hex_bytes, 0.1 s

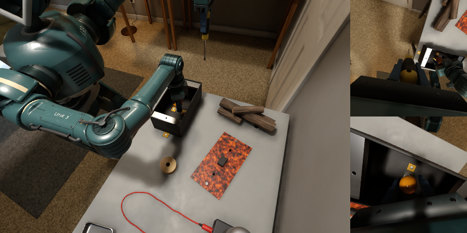R -53 573 453, -1 100 0, -17 0 99, 51. L 73 346 629, 0 100 0, -42 0 -91, 33. Base. Camera 628, -9 82 56, 99 11 0

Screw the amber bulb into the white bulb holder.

80080080080180457C8A3800800800800800800FFF800800800
